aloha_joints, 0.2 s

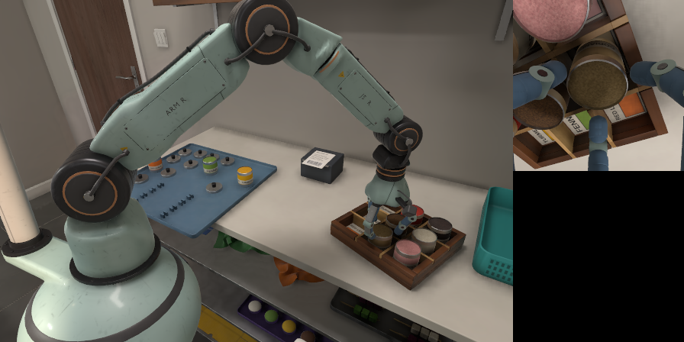R joints 51 46 85 7 45 -151, 355 -456 84, 2 -1 -100, -8 100 -1, 59, tips 0 -38 146, 32 19 146, -33 19 147. Torso joints 306. Base. Camera -316 -475 605, 77 41 -49, 44 -90 -6
[0.898, 0.800, 1.487, 0.124, 0.782, -2.636, 0.42, 0.000, -0.038, 0.146, 0.032, 0.019, 0.146, -0.033, 0.019, 0.147, 0.306, 0.000, 0.000, 0.000]

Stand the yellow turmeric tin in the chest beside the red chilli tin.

[0.871, 0.723, 1.528, 0.116, 0.817, -2.601, 0.47, 0.000, -0.041, 0.146, 0.036, 0.021, 0.146, -0.037, 0.021, 0.147, 0.307, 0.000, 0.000, 0.000]
